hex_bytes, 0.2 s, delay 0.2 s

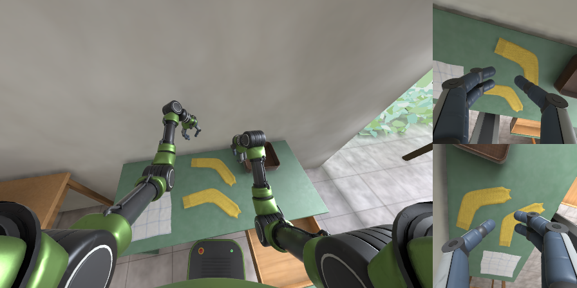R 119 689 448, 0 100 0, 51 0 -86, 29, tips 0 -24 145, 12 22 146, -12 22 146. L -153 689 601, -1 100 0, 95 1 32, 30, tips 0 24 145, 12 -23 147, -12 -23 147. Base. Head 0 52. Camera 1838, 0 79 61, 100 0 0

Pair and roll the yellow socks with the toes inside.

7FD80192E800800800C39800800800800800800800800800806803925800800800C2F800800800800800800800800800800800800800800
